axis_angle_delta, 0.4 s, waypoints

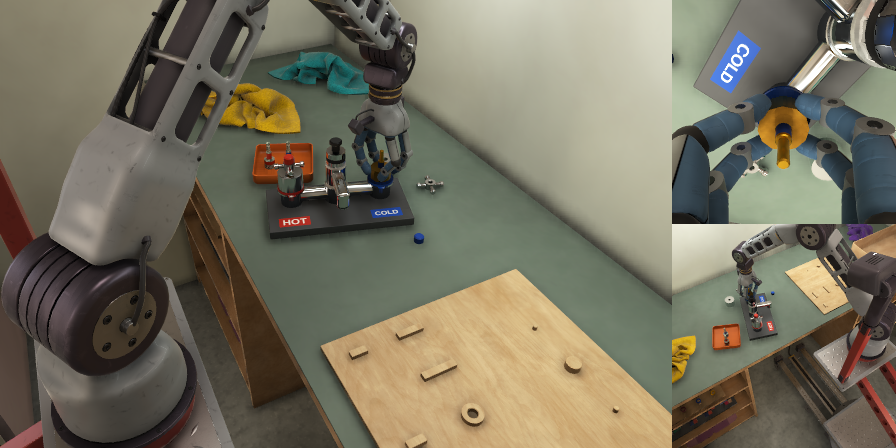R 831 297 82, -1 0 -100, -37 93 0, 18, tips 19 -17 145, 18 17 146, -18 16 145, -18 -17 146. Base. Camera 348 -484 690, 34 69 -64, 90 -44 -1

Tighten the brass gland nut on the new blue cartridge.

position: 0.0 0.0 0.1; rotation: 0.00 0.00 -1.00 51.1; gripper: 0.3; thumb: -0.1 1.9 -0.9; index: 0.0 -3.0 -1.5; middle: 0.0 -2.8 -1.4; ring: 0.0 3.1 -1.6
base: 0.0 0.0 0.0
